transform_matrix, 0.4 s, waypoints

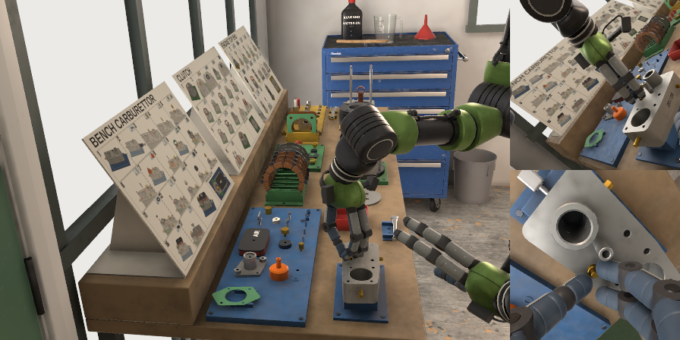R 474 -30 79, -5 16 -99, -61 78 16, 2, tips 0 -11 146, 12 10 148, -12 7 146. L 380 136 163, 56 -83 6, -51 -40 -76, 126, tips 0 75 145, 12 -74 147, -12 -74 147. Base. Camera 622 869 608, 1 -93 -37, -100 1 -6
right matrix: -0.794 -0.607 -0.045 0.474 -0.605 0.780 0.162 -0.030 -0.063 0.156 -0.986 0.079; gripper: 0.002; thumb: 0.000 -0.011 0.146; index: 0.012 0.010 0.148; middle: -0.012 0.007 0.146
left matrix: -0.657 -0.508 0.557 0.380 -0.396 -0.397 -0.828 0.136 0.642 -0.764 0.059 0.163; gripper: 0.126; thumb: 0.000 0.075 0.145; index: 0.012 -0.074 0.147; middle: -0.012 -0.074 0.147
base: 0.000 0.000 0.000

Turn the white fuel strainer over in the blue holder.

right gripper: 0.014; thumb: 0.000 -0.017 0.145; index: 0.012 0.015 0.147; middle: -0.012 0.015 0.147
left matrix: -0.656 -0.509 0.557 0.380 -0.396 -0.397 -0.828 0.136 0.642 -0.764 0.059 0.163
